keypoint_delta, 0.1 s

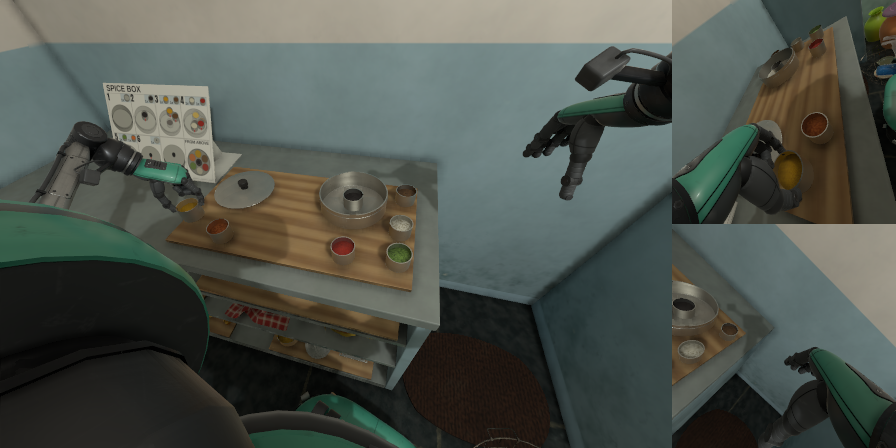R 341 250 342, 0 100 0, 10 0 100, 96, tips 15 -12 123, 21 106 124, 4 106 125, -13 107 122, -28 104 102. L -416 416 478, 0 100 0, -95 0 -33, 35, tips 15 -12 124, 15 -79 125, 6 -44 69, -10 -40 62, -21 -39 56. Base. Camera 505, -4 73 68, 100 5 0

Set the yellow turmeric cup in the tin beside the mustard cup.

R500500500 L527464507513501506486501495t501491499i501508499m500500498r500500498l500500499
